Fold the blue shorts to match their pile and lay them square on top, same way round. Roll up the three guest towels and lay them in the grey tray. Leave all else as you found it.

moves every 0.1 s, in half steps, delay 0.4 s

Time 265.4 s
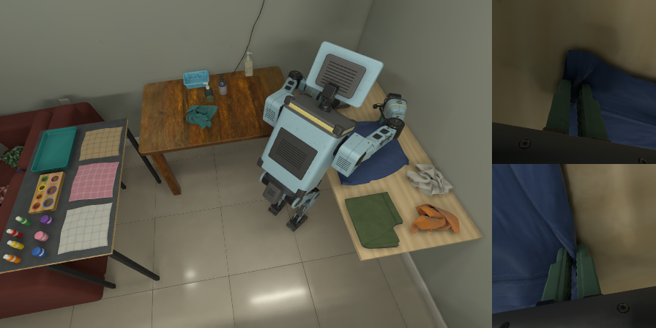C557 R726850563500600500497500600008e699783492 L629848555500600500600500501008e573788609

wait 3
R500496497 L499486501
R500484494 L498468504
R500476494 L498460504
R499474496 L499460501500500503500
R498474494 L500458503
R499476493 L500458506
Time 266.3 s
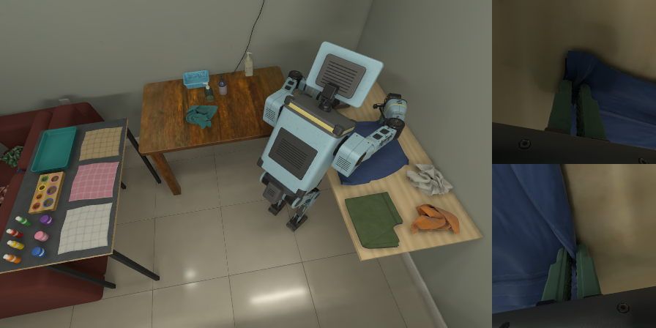C557 R726849563500600500497500600007e700782491 L629847556501600500600499501007e573787609

R501476492 L500460503
R501478492501500499500 L499462501
R501478489 L500462500
R501480489 L501462501
R501480489 L501462501
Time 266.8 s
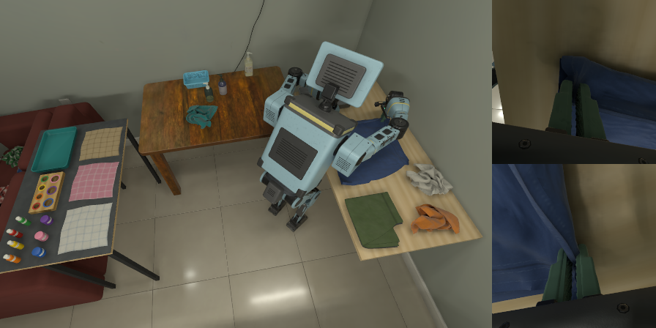C557 R726843561500600500497500600007e702779488 L628836557500600500600500501007e573781610

R501480489 L499462501
R499478490 L499462501e501474499
R499480490 L500462503e500474500
R501480489 L501462501e497474500
R501480489 L500464500
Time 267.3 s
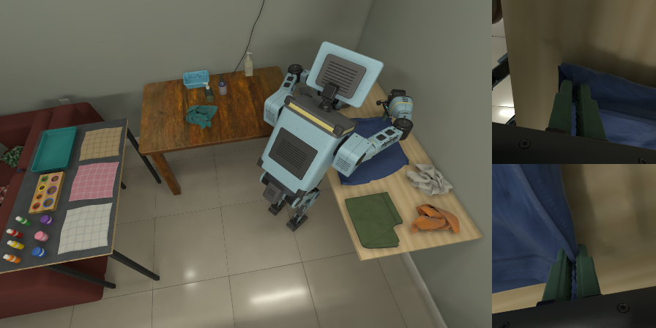C557 R726836558500600500497500600007e705775483 L629824557500600500600500501007e573774610

R500488494 L500478500
hold
hold
hold
hold
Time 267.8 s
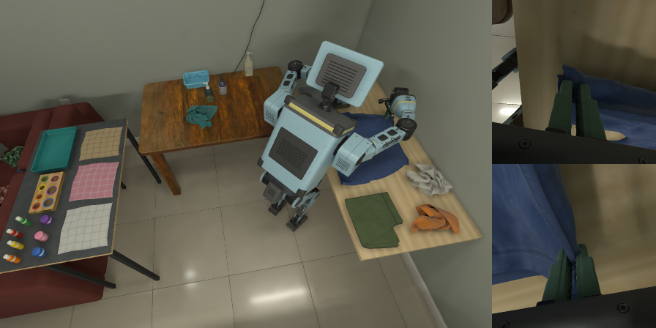C557 R726831556500600501497499600007e706772480 L629814557500600500600500501007e573768610

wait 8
B498498500
B494493500
B490488500
B486483500
B482478500
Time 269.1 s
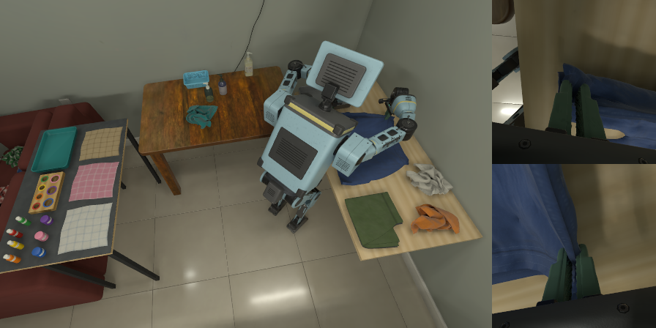C557 R726831555500600500497500600007e706772480 L629814557500600500600500501007e573768610

B478474500
B475471500
B473468499
B472466499
B471465500
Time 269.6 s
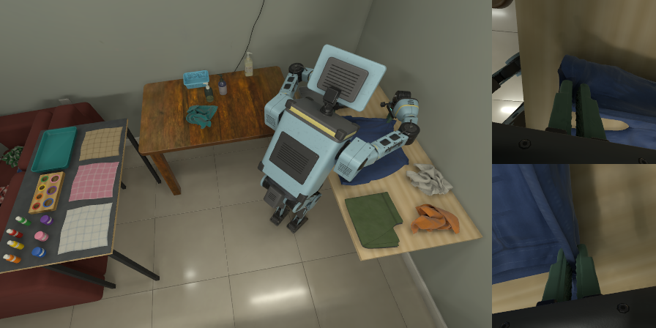C557 R727831544500600500497500600007e708772467 L630814546500600500600500501007e574768596

B471464500
B470464500
B471465500
B472467500
R500500500 B474469500
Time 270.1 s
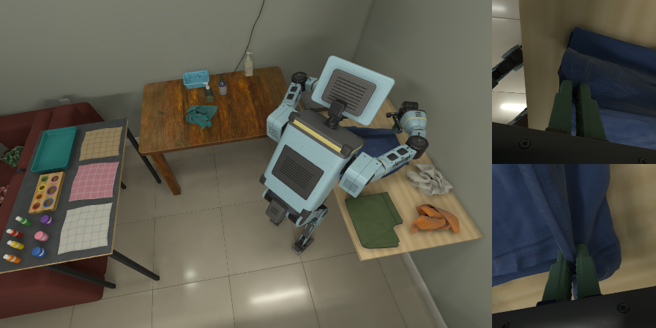C557 R729831522500600500497500600007e709772447 L632814525499600500600501501007e576768577

B477472500
B480476500
B484481500
B487485500
B491490500
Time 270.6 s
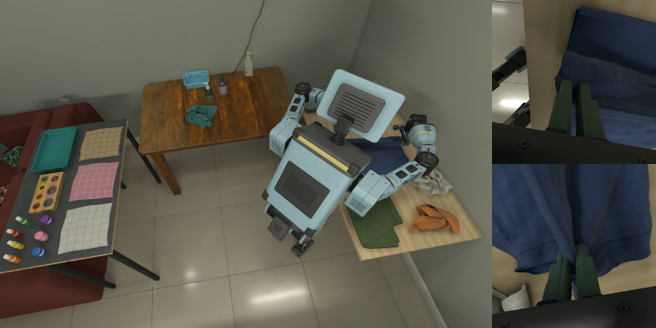C557 R731831498500600500497500600007e712772422 L634814500500600500600500501007e578768552

B496495500
hold
hold
hold
hold
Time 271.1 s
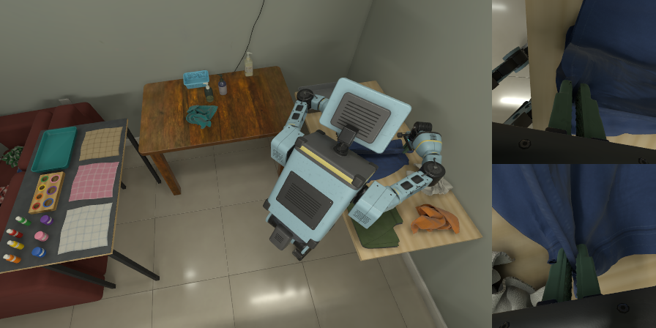C557 R732831484500600500497500600007e713772409 L635814487499600500600501501007e580768539

hold
hold
hold
hold
hold
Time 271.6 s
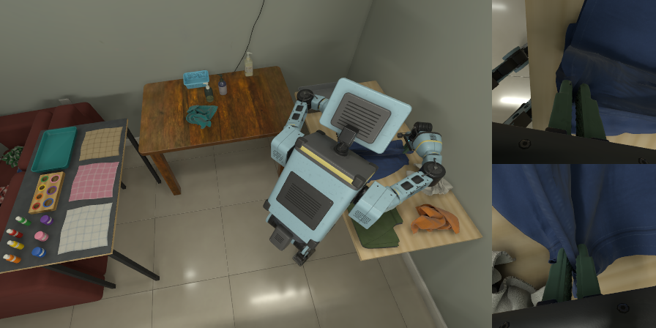C557 R732831484500600500497500600007e713772409 L635814487500600500600500501007e580768539

R500500500
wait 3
Re503508497 L500500497e503508500
R500502497503500500500 L501506489
R500506494507500502500 L501510477503500500500
R502502496510500502500 L502510472
R500508494508500501500 L500514470503500500500
R499508496508500501500 L502514472503500500500
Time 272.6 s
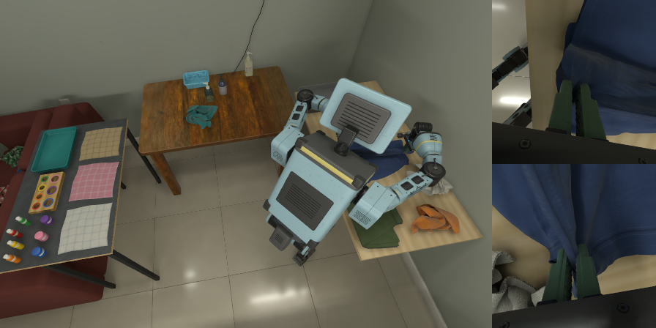C557 R732831484500600500497500600007e713772409 L635814486500600500600500501007e580769539

R500508494507500502500 L502514472503500500500
R502508496507500502500 L500514470504500502500
R500506494510500502500 L502514472
R499506496510500502500 L502512472
R500506494508500501500 L500512473503500500500
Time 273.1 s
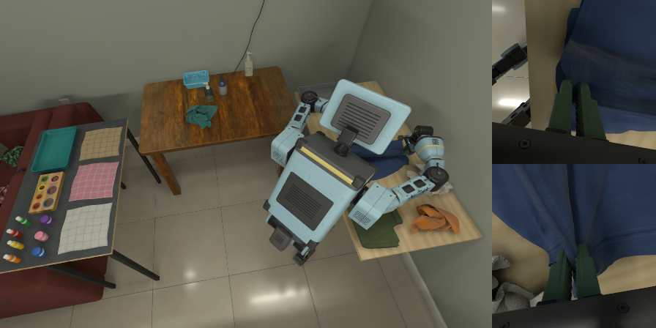C557 R732833483499600508497492600007e716774403 L636817479500600502600500501007e586770537

R500506497508500501500 L500514473
R500508494507500502500 L502514472503500500500
R500508494507500502500 L502514472
R500506494510500502500 L502512472503500500500
R500506494510500502500 L500512470
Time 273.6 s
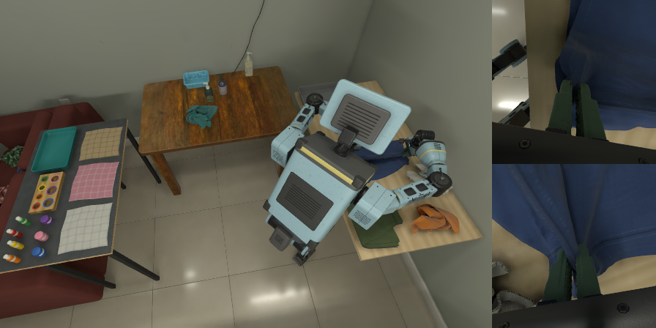C557 R732834482497599516498484599007e718776397 L636821472499600505600501501007e593771532

R500508494508500501500 L502514472503500500500
R502508496508500501500 L502518475504500502500
R502506496507500502500 L500520476504500502500
R500508494507500502500 L500522476504500502500
R500508494508500501500 L500522476
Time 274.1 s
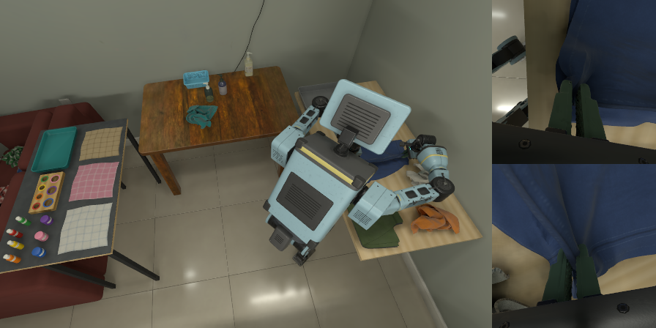C557 R732836480496597524498476597007e720779391 L636825464499600508600501501007e601772527

R502508493507500502500 L500520476503500500500
R500508494507500502500 L500520479506500500500e524500473
R500510494508500501500 L500522479506500500500
R500508494508500501500 L500522476504500502500
R500508494507500502500 L502520475
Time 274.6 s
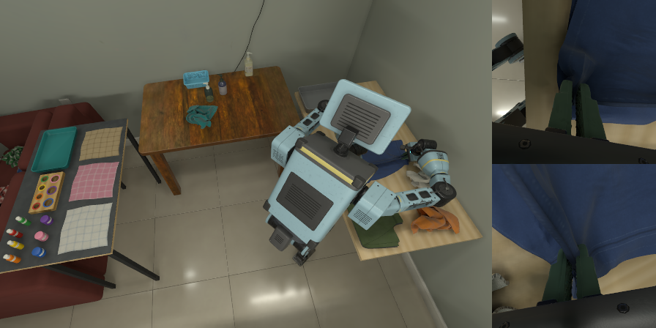C557 R732839479495595531499469595007e720781386 L637830457498599512600502501007e607775521

R502508493507500502500 L500522476503500500500
R500508494508500501500 L500522476506500500500
R500508494508500501500 L500520476
R502508493507500502500 L500520476504502502500
R500508494507500502500 L500520479
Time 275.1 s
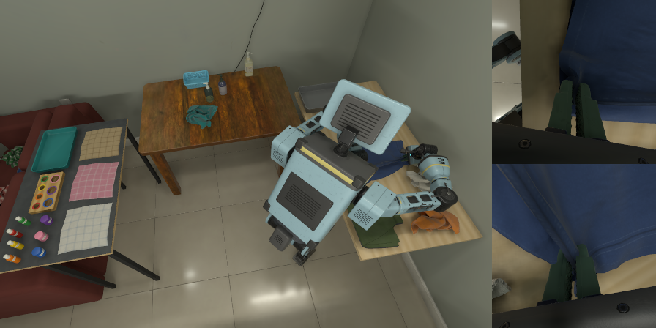C557 R732841477493592538499462593007e721783381 L637836451497599516600503501007e614776515

L499512487501500501500
hold
L497500500500500500500
hold
hold
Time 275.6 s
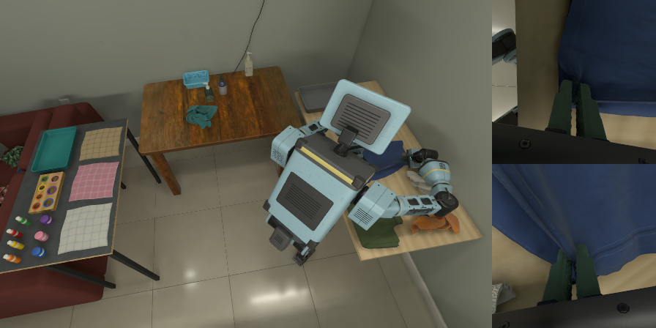C557 R732843476492589544499456590007e721786376 L637842444496598520600503501007e619779507

hold
hold
L500502497
R500500500 L502506493
R499502499 L501506492
L501506492
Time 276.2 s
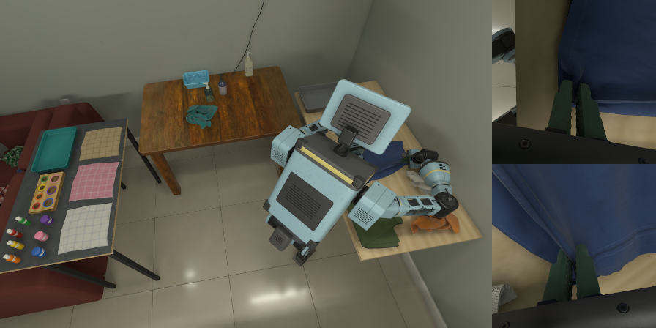C557 R732843475492589545500455589007e721786375 L637843444497598521600503501007e619780506

R500502497 L501508492
L501508492500500500504
R499500499
R499500499500500500506 L499500499499500501512
R500500497
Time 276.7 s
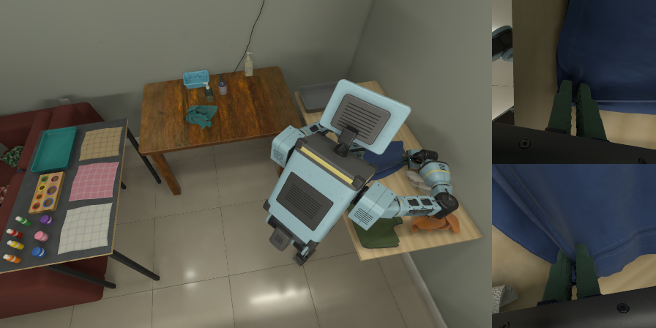C557 R732844475492589545500455589007e721786375 L638844442496598521600503501007e620781505

R500500497500500500505 L501500501500500500505
R500498497
R501498499500500500505 L500500500500500500505
R500498500
R499498499500500500504 L500500500500500500505
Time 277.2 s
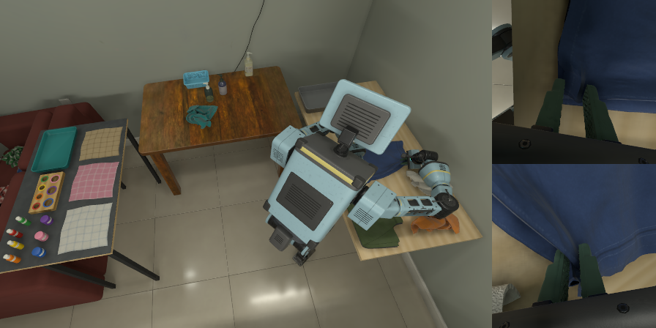C557 R732844475492589545500455589018e721786375 L638845441496598520600504501027e621781504

hold
R500498497
R502492496 L500494497
R503486492 L502488496
R502484487 L500484494
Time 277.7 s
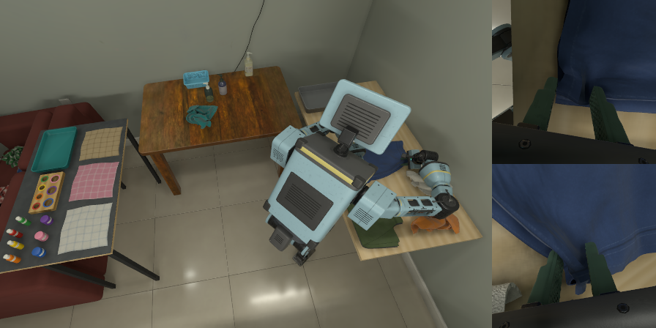C557 R732843474492589545500455589027e721786374 L638845441496598521600504501037e621781504

R501484489500500500503 L500484494
R501482492 L500484494
R501482492500500500504 L502484496500500500504
R498474491493500498500 L507472502496500498500
R492464494487500498506 L509460508490500498504
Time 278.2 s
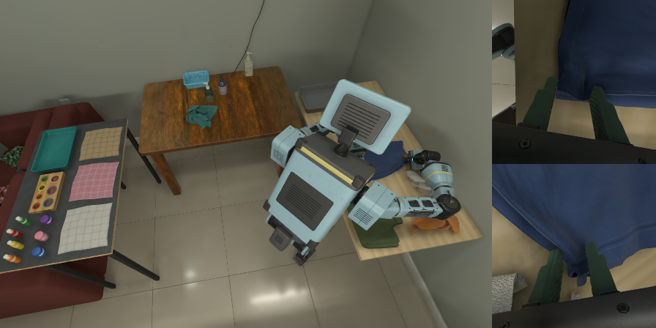C557 R733840472492589545500455589027e721785372 L638842440496598521600504501037e621780503

R487458498485500498500 L511456512489500499500
R486458496485500498505 L512456513489500499504
R488460495485500498500e500466518 L512456513490500498500
R489460496485500498505 L511456512490500498503
R490458495485500498500 L511456512490500498500e483480523
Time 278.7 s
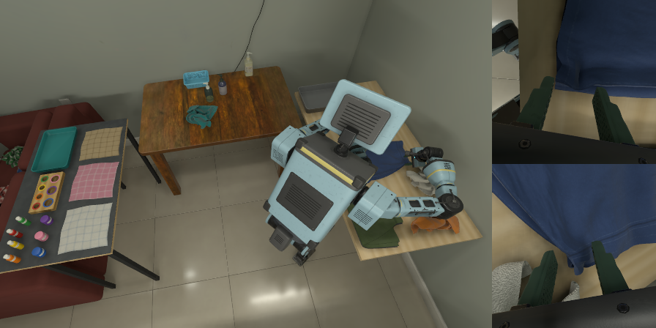C557 R732833470493592539499461592040e721781372 L640834441497599516600503501045e620777505

R489458496485500498505 L513456512487500498504e483482520
R489460496485500498500 L512456511487500498500
R489462496485500498500 L509460510490500498500
R495476497 L507474507
R499492499
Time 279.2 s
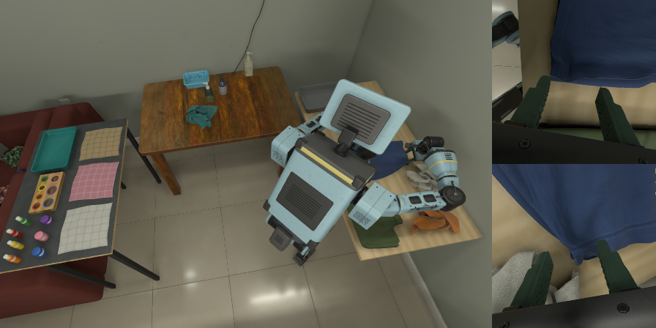C557 R729821469496597525498474597055e721773377 L643822444499600506600501501056e616773512

hold
hold
hold
hold
hold
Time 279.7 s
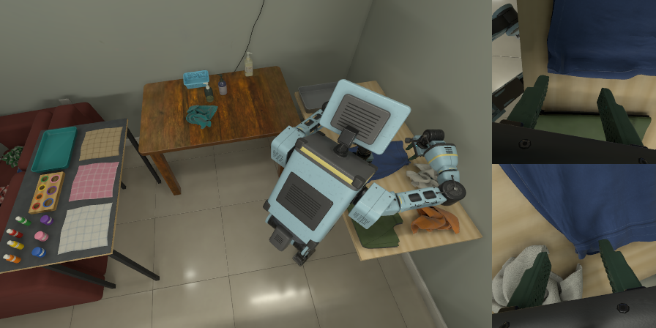C557 R727815468497598517498483598055e721768382 L645815446500600500600500501056e613770516

R499502501
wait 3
R488502505497508500504 L503504527499492501504
R475506511496516501508 L507508553499484501508
R471508515496520501500 L506508564500482500500
R469510514496520501504 L505508563500482500504
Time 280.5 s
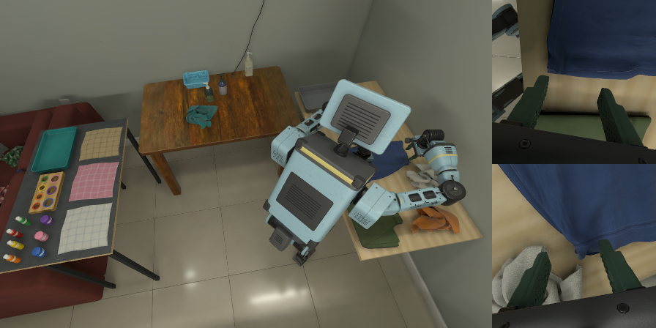C557 R727815468497598517498482598055e721768382 L645815446500600500600500501056e613770515

R470508511496520501500 L506508561500482500500
R470508511496518501504 L506508561500482500504
R471508512496518501500 L506508561500482500500
R471508512496520501504 L506508561500482500504
R470508511496520501500 L506508561501482499500
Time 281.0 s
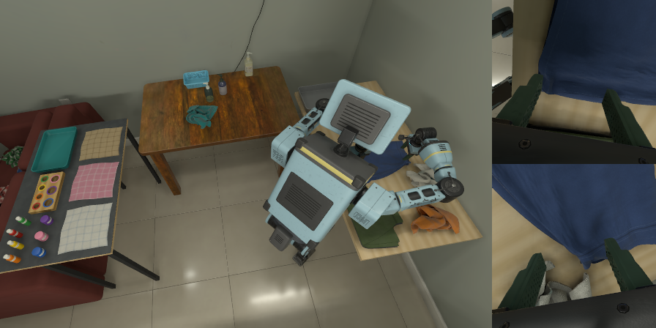C557 R720817471499599514514486598067e720768385 L646817460500600499599500515068e605773523

R470508511496518501504 L506508561501482499504e466496522
R471508512496518501500 L506508561501482501500
R471508512499520501505 L506506561500482500504
R471510512499520501500 L506508561500482500500
R471508512496518501503 L508508560500482500504
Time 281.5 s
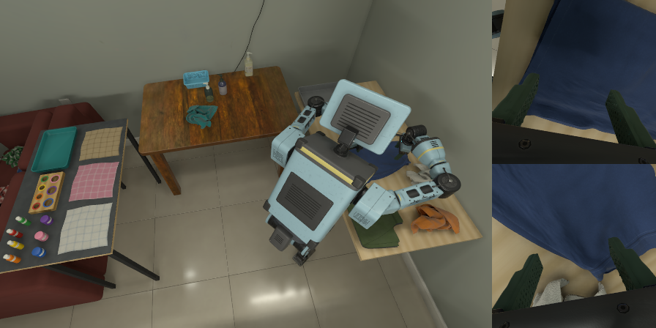C557 R712819474500600510532491594079e719768391 L648819477500600500595500532080e595775532

R470508511496518501500 L508508560500482500500
R470508511496520501504 L506508561500482500504
R470508511496520501500e491492524 L506508561500482500500
R469508514496518501505 L506508561500482500504
R469506514496518501500 L506506561501484499500
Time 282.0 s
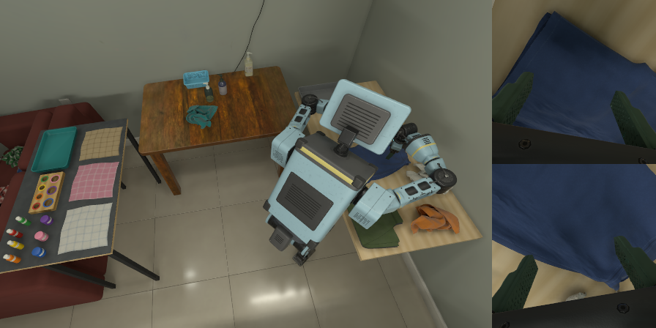C557 R703821478501600506548494587087e718768397 L650821494500600499588501548087e587776537

R470506511496520501503 L506506561501482499504e484496506
R470510511496520501500 L506510561501482501500e486496505
R472508511497518503500 L505508557501484501500
R483506507499510501500 L504506534500490500500
hold
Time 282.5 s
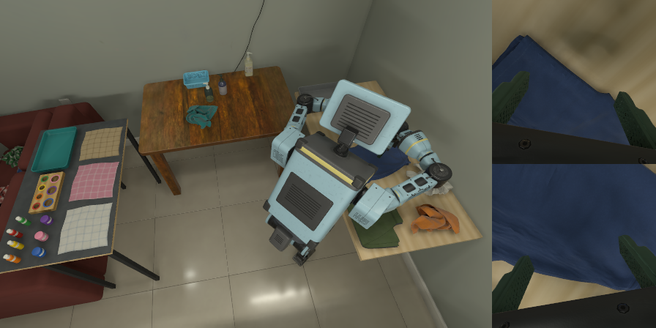C557 R695823481501600502564498577099e715767404 L651824511500600499578500562100e580777539

hold
hold
hold
hold
B500501499
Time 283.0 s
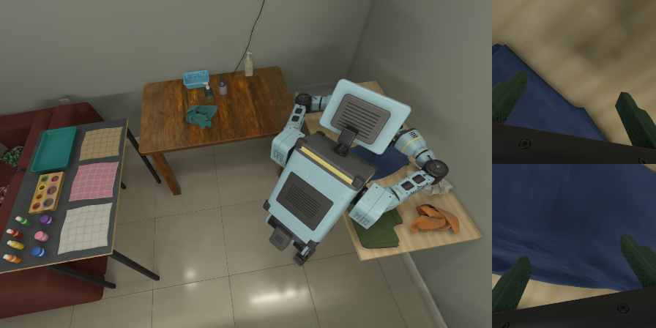C557 R690825482501600500572500570099e713767409 L652825521499600499572501570099e578777540

B500504494
B500508488
B499513482
B499517477
B499521471
B499524466
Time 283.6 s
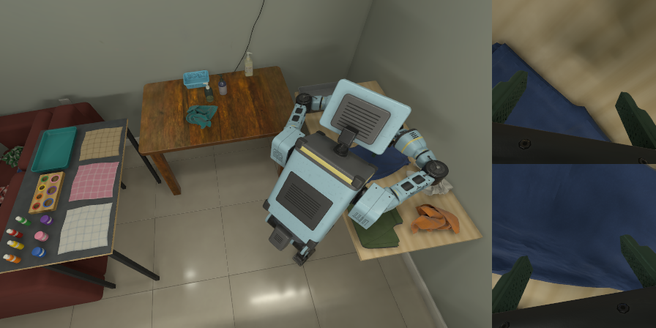C557 R690825482500600500572500569099e713767408 L653825521500600500573501569099e579777541

B499527461
B499530457
B500532454
B500534450
B499536448
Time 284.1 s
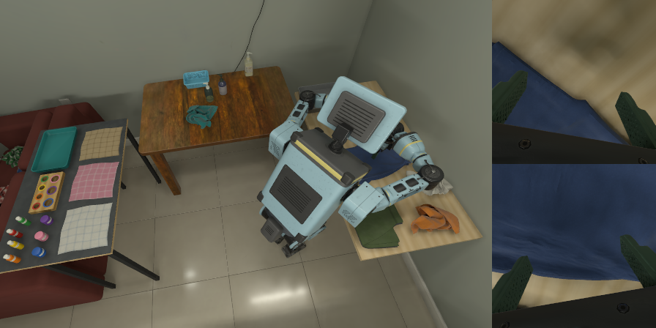C557 R690825477500600500579500561099e705767402 L657825520500600500579501561099e585777547

B499537447
B499537447
B499537447
B499537447
B500536448
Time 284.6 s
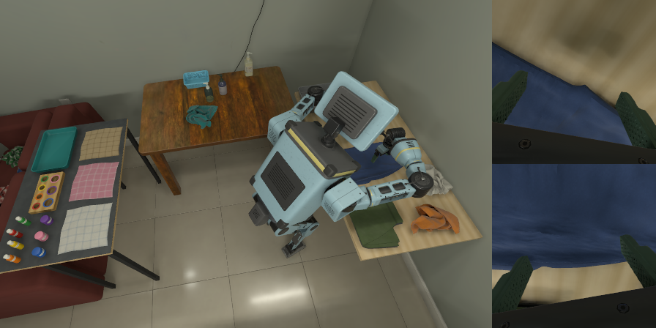C557 R689825469500600500589500545099e690767392 L664825517499600500589501545099e598777557

B500534450
B499532454
B499530457
B499528460
B499525465
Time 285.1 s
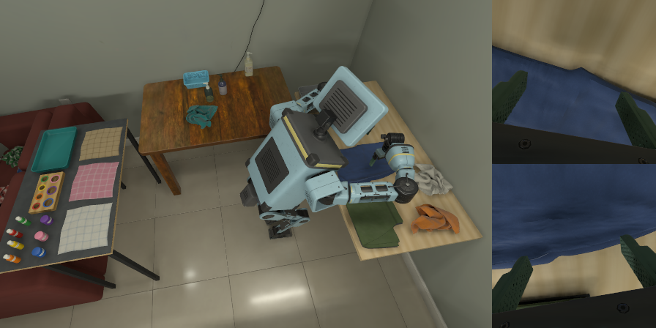C557 R685824461501600500597500526099e671767385 L671825513499600500597501526099e615777565

B499521470
B499517476
B499512481
B500508487
B500505493
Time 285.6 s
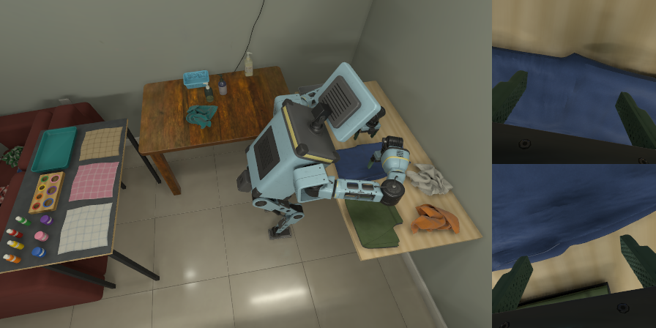C557 R682825455500600500599500511099e656767383 L676825509499600500599501511099e629777569

hold
hold
hold
hold
hold
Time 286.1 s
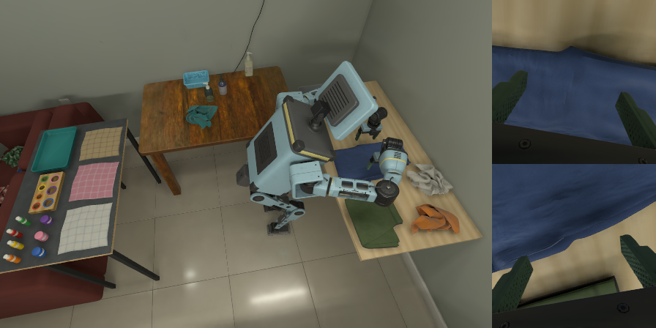C557 R681825453500600500600500505099e649767382 L678825507499600500600501505099e635777570

R500512500 L500512500
R499526499 L499526499
R499538499 L499536499
R499544499 L497542500
R497550500 L497546500
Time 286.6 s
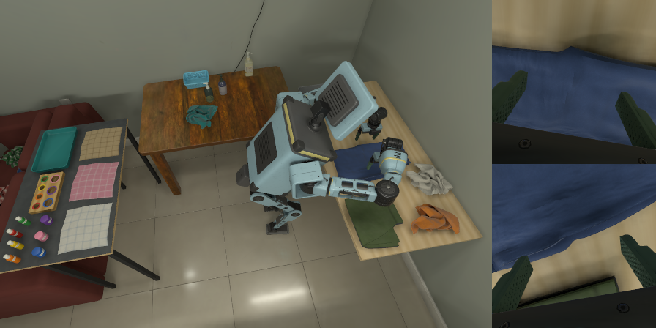C557 R681825453500600499600500505099e649767382 L678826507500600500600500505099e634778570

R497550500 L496546498
R497548500 L499546499
R499546499 L499544499
R500538500 L499536499
R500530500 L497528500
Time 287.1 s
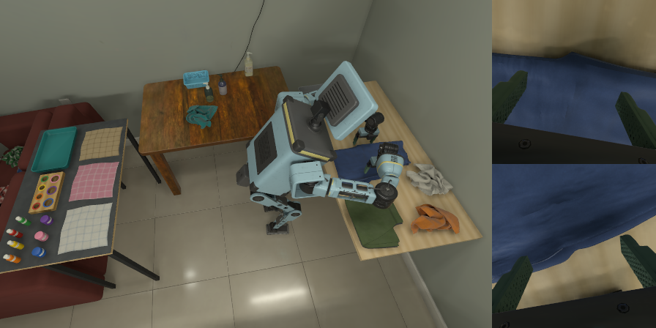C557 R680838453500600499600500505099e650774382 L677837506499600500600501505099e634784570

R500516500 L499516499500498497500
hold
R500500500501498501500 L500500500500500500500
hold
R500502500500500500500
